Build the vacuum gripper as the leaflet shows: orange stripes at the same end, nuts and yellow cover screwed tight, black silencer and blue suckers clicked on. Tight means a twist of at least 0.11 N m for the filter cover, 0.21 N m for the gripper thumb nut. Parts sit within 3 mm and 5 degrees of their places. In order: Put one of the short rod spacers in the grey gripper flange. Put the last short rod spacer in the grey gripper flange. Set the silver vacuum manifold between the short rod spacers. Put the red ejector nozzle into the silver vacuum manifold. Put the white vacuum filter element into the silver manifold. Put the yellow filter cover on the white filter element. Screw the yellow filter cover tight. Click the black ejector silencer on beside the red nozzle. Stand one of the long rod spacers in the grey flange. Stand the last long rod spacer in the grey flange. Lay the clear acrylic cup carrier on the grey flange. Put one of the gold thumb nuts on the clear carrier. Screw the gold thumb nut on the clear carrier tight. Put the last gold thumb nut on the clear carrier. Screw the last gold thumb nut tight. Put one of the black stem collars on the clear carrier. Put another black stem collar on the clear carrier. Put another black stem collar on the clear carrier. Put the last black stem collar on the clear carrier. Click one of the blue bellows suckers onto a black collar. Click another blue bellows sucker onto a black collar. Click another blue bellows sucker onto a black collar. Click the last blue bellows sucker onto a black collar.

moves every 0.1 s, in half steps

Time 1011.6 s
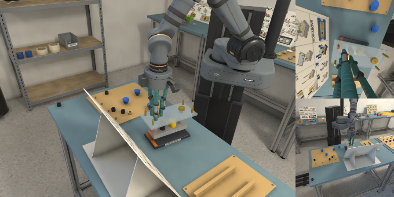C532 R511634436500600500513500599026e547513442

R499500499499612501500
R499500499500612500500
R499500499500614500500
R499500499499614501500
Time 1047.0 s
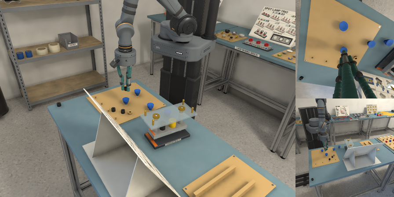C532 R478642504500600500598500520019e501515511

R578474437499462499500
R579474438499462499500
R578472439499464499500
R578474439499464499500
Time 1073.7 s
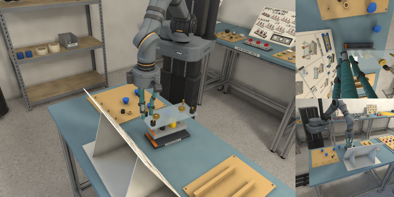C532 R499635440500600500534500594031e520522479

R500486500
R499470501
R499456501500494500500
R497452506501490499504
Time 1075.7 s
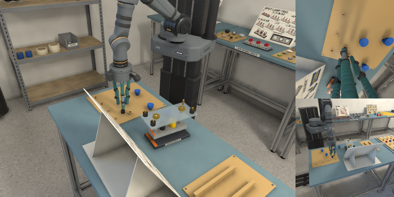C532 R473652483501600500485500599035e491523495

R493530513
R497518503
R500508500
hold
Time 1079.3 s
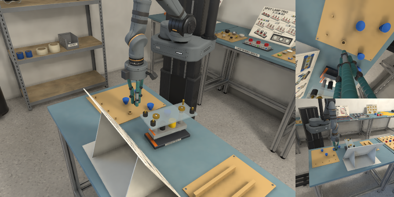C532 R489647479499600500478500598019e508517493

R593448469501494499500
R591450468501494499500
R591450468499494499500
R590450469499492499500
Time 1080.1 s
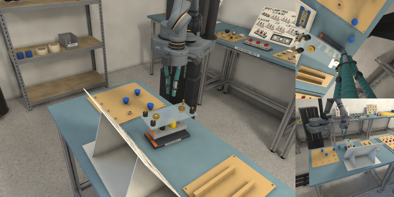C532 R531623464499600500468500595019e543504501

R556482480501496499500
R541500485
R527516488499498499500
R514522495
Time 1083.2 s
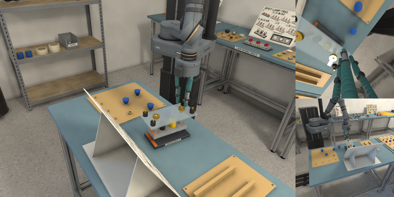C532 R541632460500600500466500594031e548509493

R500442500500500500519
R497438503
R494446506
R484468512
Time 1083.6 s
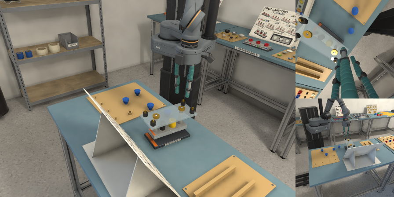C532 R540620461500600499466501594046e549504502

R476492521
R465516530
R454532539
R444544548e468508492
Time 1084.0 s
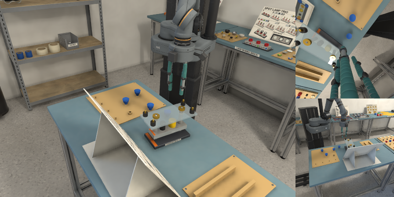C532 R534621466500600500466501594050e545503504

R437550555e456512489
R435552560501500501500e451518489
R434554558e449526490
R437552558e448530498
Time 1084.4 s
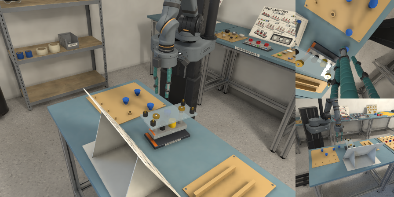C532 R521632478501600500466500594050e534507501

R441548554e450534506
R450544543e459534509
R461540535e459532503
R474544522e462530492
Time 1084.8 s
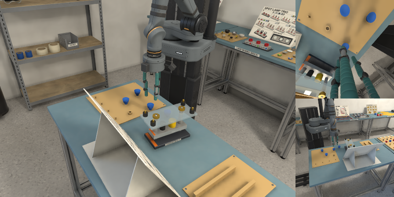C532 R508644490501600500466501594050e523514502

R483548514e471538489
R493540507e483532491
R498526504e496524496
R499512499
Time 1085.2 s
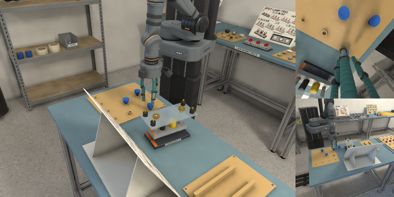C532 R506652492500600500466500594050e518521501

hold
hold
hold
hold
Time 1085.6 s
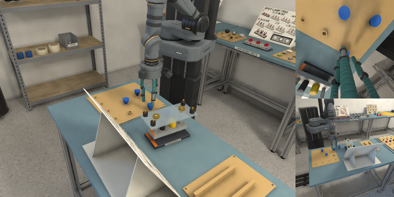C532 R506653492500600500466500594050e518522500

hold
R501506501
R501514501
R503524500
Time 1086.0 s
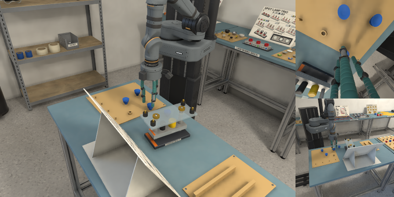C532 R506655492500600500466500594050e517523500

R503532500
R501528501
R500518500
R500508500
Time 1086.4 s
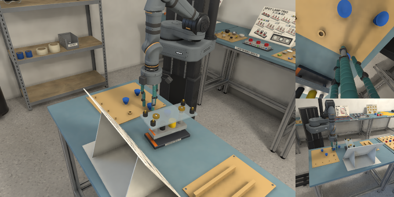C532 R507660492500600500466500594050e515528498

hold
hold
R500500500500500500481
hold
hold
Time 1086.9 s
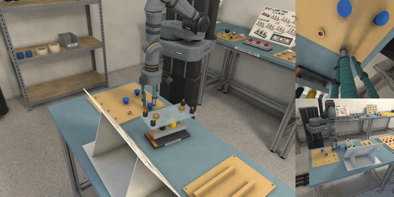C532 R507660492500600500466500594048e515528498

hold
hold
hold
hold
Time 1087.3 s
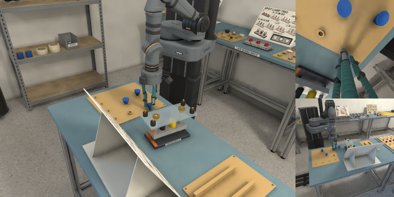C532 R507660492500600500466500594033e515528498

hold
R500490500
R500476500
R500454500
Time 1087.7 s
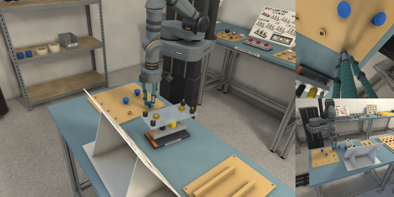C532 R507658492500600500466500594033e516526498

R500436500
R501430499
R503432497
R507440493
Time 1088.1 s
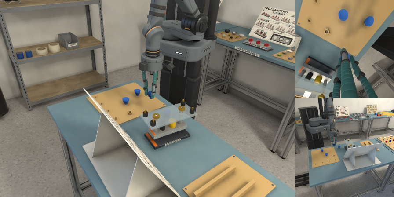C532 R507643492500600500466500594033e523514505

R512446489
R517450481
R522456474e558492522
R530464468
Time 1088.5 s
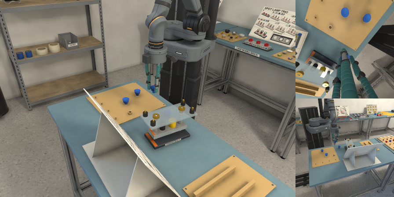C532 R510632488500600500466500594033e534508509

R538468464
R541474453
R548478443
R559476435
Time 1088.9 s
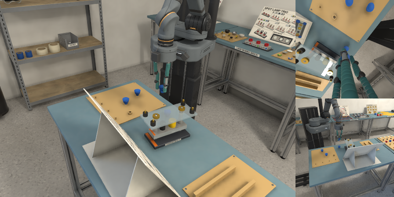C532 R519626478500600501466499594032e543507508

R569472428
R571472424
R568474424
R567476428
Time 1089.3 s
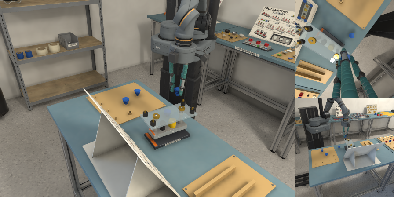C532 R534620462499600501466499594032e551508503

R564478433
R553486443
R539498454
R526512467
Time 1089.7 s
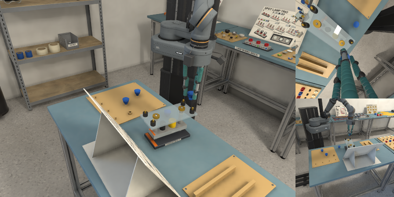C532 R545617449499600501466499594032e556511497

R519520476
R512524489
R504522496
R500514500
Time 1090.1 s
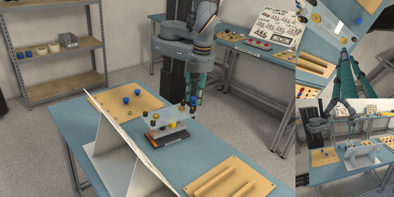C532 R548622446500600501466499594032e557514493

hold
hold
hold
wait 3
R500504500
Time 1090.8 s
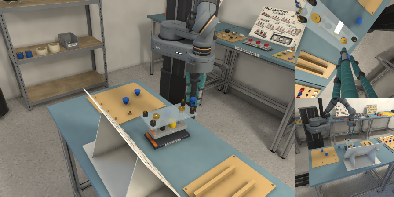C532 R548622446500600500466500594033e557514493

R499510501
R499514501
R500514500
R500514500
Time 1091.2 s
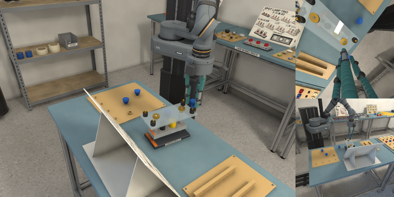C532 R548624446500600500466500594032e557515492

R500512500
hold
R500508500
hold
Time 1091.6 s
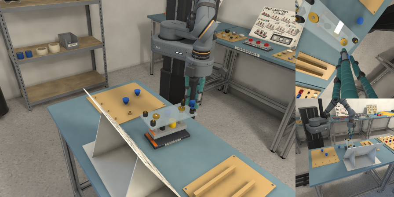C532 R548626446500600500466500594032e557516491

hold
R500508500500500500492
R500510500
R500510500
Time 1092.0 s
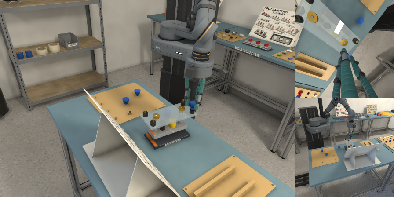C532 R548627446500600500466500594033e557516491

R500512500
R500518500
R500522500
hold
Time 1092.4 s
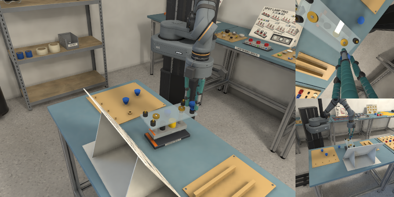C532 R548627446500600499466501594033e557516491

hold
R500514500
R500508500
R500502500
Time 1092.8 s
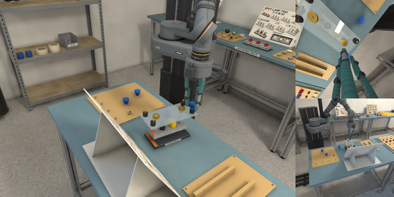C532 R548627446500600499466501594033e557516491

R500496500
R500494500
hold
hold
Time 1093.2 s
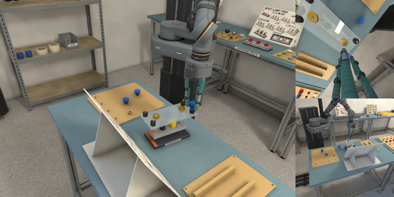C532 R548627446500600499466501594033e557516492

R500494500503500500512
hold
hold
hold
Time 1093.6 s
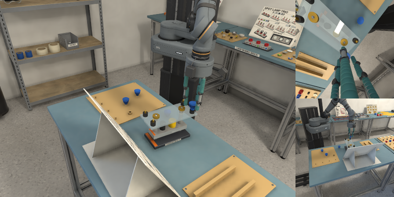C532 R548626446500600500466500594045e557516491

R500496500
R501486501
R498476504
R494468508
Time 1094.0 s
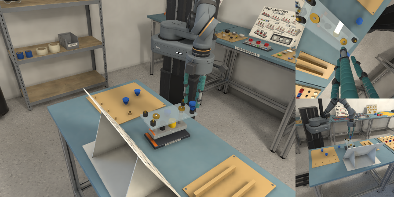C532 R548623446500600500466500594045e557514493

R488466517500500500505
R482474528e499484531
R475484538
R471492547
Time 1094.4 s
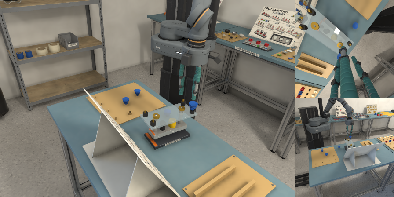C532 R543617453500600500466500594050e556510499

R462500559
R455508568
R455512568
R462514561
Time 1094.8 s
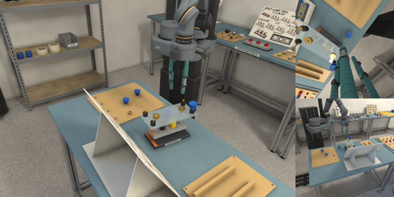C532 R535619466500600499466501594050e553506507

R466518552
R472522543
R477528536
R481536529
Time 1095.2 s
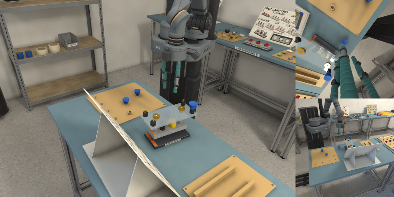C532 R529625477500600500466500594050e549506510

R485544522
R490550515
R494560508
R497574503e475546460
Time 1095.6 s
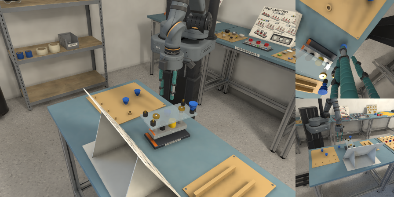C532 R527637480500600500466500594050e543510504

R499580501e475552460
R500576500e478552463
R500562500
R500540500
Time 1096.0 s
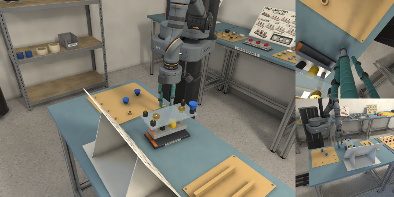C532 R527652480500600501466499594050e538522496

R500520500
R500506500
hold
hold
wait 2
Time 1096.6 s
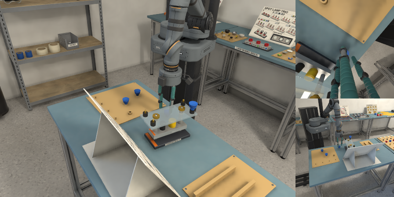C532 R527654480500600500466500594050e537524495

R500508500
R501516501
R501524501
R500530500
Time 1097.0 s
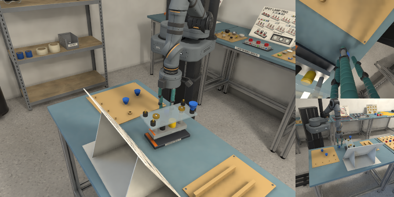C532 R527658480500600500466500594050e536527493

R500528500
R500518500
R500508500
hold
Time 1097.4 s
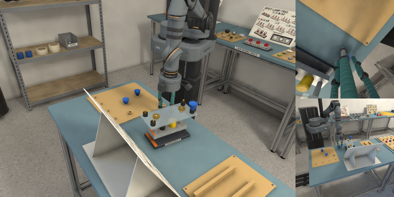C532 R527661480500600500466500594050e535530491

hold
R500500500500500500481
hold
hold
hold
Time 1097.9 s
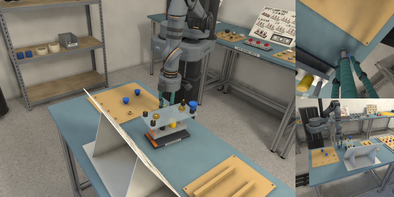C532 R527662480500600500466500594038e535530491

hold
hold
hold
hold
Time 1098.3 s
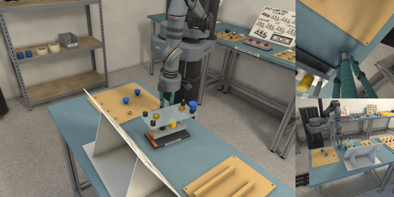C532 R527662480500600500466500594033e535530491

R500492500
R500478500
R500460500
R500442500
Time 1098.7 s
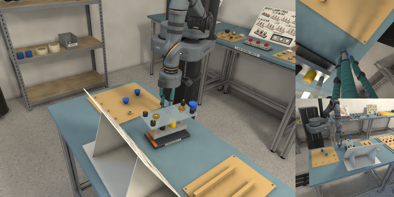C532 R527657480500600500466500594033e536526493

R500422500
R501412499
R503416500
R503426497
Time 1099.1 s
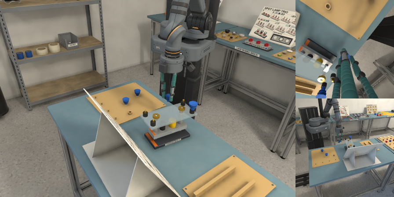C532 R527637480500600500466500594033e543513503

R506436492
R510446485
R516454479
R520460475
